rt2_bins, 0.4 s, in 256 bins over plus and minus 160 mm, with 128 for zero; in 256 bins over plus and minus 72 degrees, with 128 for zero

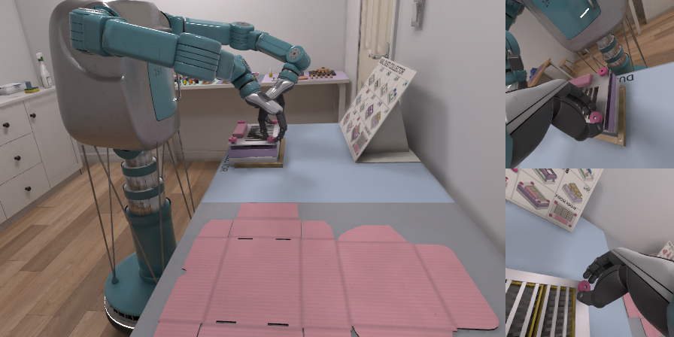R 489 -97 93, 0 0 -100, 87 -50 0, 26, tips 15 26 125, 23 67 125, 7 67 124. L 485 99 94, 1 0 -100, 77 64 1, 27, tips 16 -25 124, 23 -67 125, 7 -68 125. Base. Camera 564 -1113 418, -13 91 -39, 99 11 -6

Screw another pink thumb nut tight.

0 128 128 128 128 129 199 187 128 128 128 128 127 128 128 128 128 128 128 128 128 128 198 179 128 128 128 128 128 128 128 127 128 128 128 128
